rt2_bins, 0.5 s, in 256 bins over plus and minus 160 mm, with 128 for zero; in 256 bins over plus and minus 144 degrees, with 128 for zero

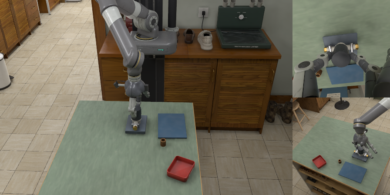R 602 -19 101, 0 0 -100, -98 18 0, 48, tips 0 -37 176, 30 124 157, 0 34 178, -30 125 157. Camera 1872 132 996, -84 -7 -54, -6 100 -2

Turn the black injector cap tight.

0 128 128 128 128 128 95 206 128 145 123 128 122 133 128 102 117 128 123 133
